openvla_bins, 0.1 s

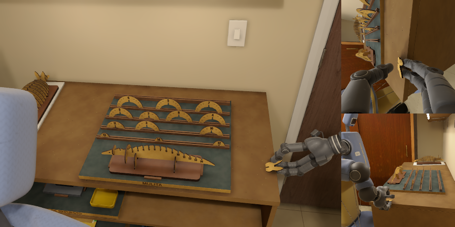R 379 173 1121, -78 39 49, 60 66 45, 22, tips 0 -23 176, 15 21 178, -15 21 178. Base. Camera 905, -4 -76 -65

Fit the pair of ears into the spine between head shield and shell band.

128 128 128 128 128 128 37 128 128 128 128 128 128 128 128 128 128 128 128
